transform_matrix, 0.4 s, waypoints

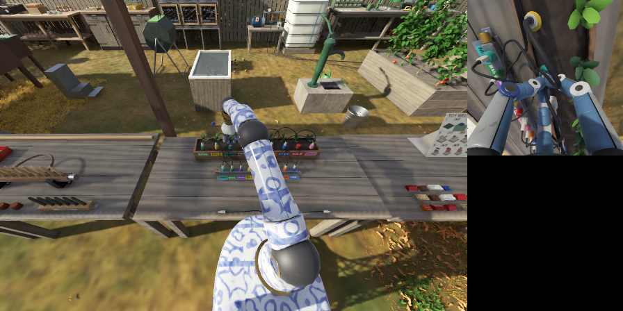R 667 170 152, 2 0 -100, 75 -66 1, 2, tips 0 -7 146, 8 3 146, -11 4 146. Base. Head 0 51. Camera 14 150 825, 63 0 -78, 0 -100 0
matrix: 0.664 0.747 0.017 0.667 0.747 -0.664 0.002 0.170 0.013 0.011 -1.000 0.152; gripper: 0.002; thumb: 0.000 -0.007 0.146; index: 0.008 0.003 0.146; middle: -0.011 0.004 0.146
base: 0.000 0.000 0.000
head: -0.005 0.893

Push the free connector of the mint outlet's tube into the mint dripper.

matrix: 0.665 0.747 0.007 0.666 0.747 -0.665 0.000 0.169 0.005 0.005 -1.000 0.154; gripper: 0.016; thumb: 0.000 -0.017 0.147; index: 0.015 0.009 0.147; middle: -0.014 0.008 0.147
head: -0.004 0.893
